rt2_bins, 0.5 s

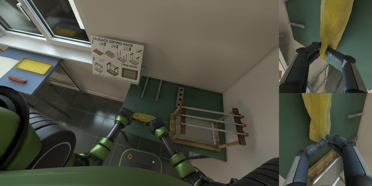R 413 -57 867, 64 -6 -77, 76 -7 64, 0, tips 0 -6 142, 12 9 145, -12 10 145. L 438 147 867, 64 -5 -77, -76 7 -64, 0, tips 0 6 142, 12 -7 145, -12 -7 145. Base. Camera 97 14 1824, 49 10 -86, 20 -98 0

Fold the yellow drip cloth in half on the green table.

0 99 130 107 128 122 129 255 128 123 131 128 132 130 128 132 129 104 130 107 127 123 127 255 128 132 131 128 124 129 128 123 130 128 128 128
